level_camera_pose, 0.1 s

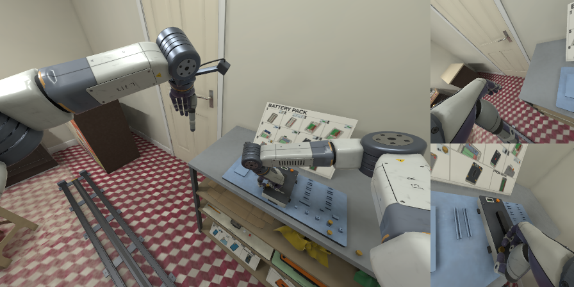R 229 517 400, 0 100 0, 99 0 11, 7, tips 17 30 107, 18 61 108, 7 45 63, -10 43 56, -22 41 51. L -83 219 446, 0 100 0, 23 0 -97, 96, tips 15 12 123, 21 -106 124, 4 -106 125, -13 -107 122, -28 -104 102. Base. Camera 561, 0 58 81, 100 0 0
R557629350500600500599500511007t500500500i500500500m500500500r500500500l500500500 L479555362500600500523500403096t500500500i500500500m500500500r500500500l500500500 B500500500

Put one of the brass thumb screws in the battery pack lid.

R558629350500600500583500556008i499502500m500499504r500498503l500499502 L479555361
